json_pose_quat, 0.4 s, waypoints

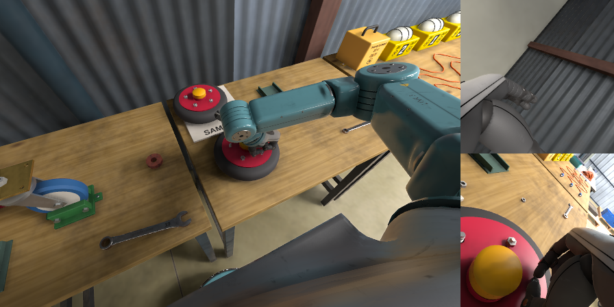R 411 -270 57, 0 0 -100, 7 -100 0, 2, tips 18 34 106, 18 57 108, 6 45 63. L 435 439 630, 100 -9 2, -8 -96 -26, 96, tips 15 12 123, 21 -106 124, 4 -106 125. Base. Head -25 54. Camera 135 -30 534, 53 -25 -81, -42 -91 0
{"right": {"position": [0.411, -0.270, 0.057], "rotation": [0.001, 0.999, 0.033, 0.000], "gripper": 0.002, "thumb": [0.018, 0.034, 0.106], "index": [0.018, 0.057, 0.108], "middle": [0.006, 0.045, 0.063]}, "left": {"position": [0.435, 0.439, 0.630], "rotation": [0.062, -0.689, 0.120, -0.712], "gripper": 0.096, "thumb": [0.015, 0.012, 0.123], "index": [0.021, -0.106, 0.124], "middle": [0.004, -0.106, 0.125]}, "base": [0.000, 0.000, 0.000], "head": [-0.438, 0.941]}

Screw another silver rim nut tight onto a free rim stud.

{"right": {"position": [0.411, -0.271, 0.057], "rotation": [-0.001, 0.928, 0.373, -0.002], "gripper": 0.007, "thumb": [0.017, 0.030, 0.106], "index": [0.017, 0.060, 0.108], "middle": [0.006, 0.044, 0.064]}, "left": {"position": [0.434, 0.438, 0.631], "rotation": [0.062, -0.688, 0.121, -0.713]}, "base": [0.000, -0.001, 0.000]}
